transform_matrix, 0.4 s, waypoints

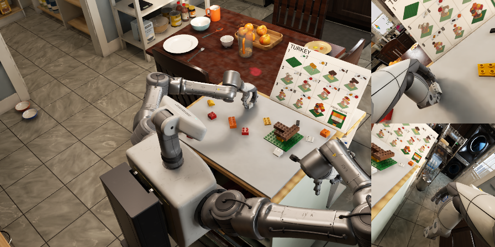R 503 -259 156, 0 0 -100, 100 0 0, 74, tips 11 6 134, 25 96 135, 7 96 135, -11 43 71. L 726 363 29, -1 0 -100, -100 -9 1, 26, tips 15 -29 134, 25 -71 135, 7 -71 135, -11 -43 66. Base. Camera -313 -732 1291, 38 64 -67, 80 -59 -11
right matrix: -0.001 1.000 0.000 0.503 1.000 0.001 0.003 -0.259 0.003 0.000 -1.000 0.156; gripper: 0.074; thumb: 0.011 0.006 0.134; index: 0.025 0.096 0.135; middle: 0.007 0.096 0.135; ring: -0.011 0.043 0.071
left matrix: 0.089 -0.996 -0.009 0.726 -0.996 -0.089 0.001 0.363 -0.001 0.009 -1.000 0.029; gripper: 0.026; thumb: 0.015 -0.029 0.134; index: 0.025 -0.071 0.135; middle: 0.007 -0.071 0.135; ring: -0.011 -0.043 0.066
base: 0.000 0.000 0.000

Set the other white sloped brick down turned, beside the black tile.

right matrix: -0.003 1.000 0.001 0.504 1.000 0.003 0.004 -0.259 0.004 0.001 -1.000 0.156; gripper: 0.075; thumb: 0.012 0.005 0.134; index: 0.026 0.096 0.135; ring: -0.011 0.044 0.071
left matrix: 0.072 -0.997 -0.010 0.727 -0.997 -0.072 0.001 0.361 -0.001 0.010 -1.000 0.039; gripper: 0.011; thumb: 0.018 -0.058 0.123; index: 0.024 -0.057 0.131; middle: 0.006 -0.058 0.129; ring: -0.011 -0.045 0.062
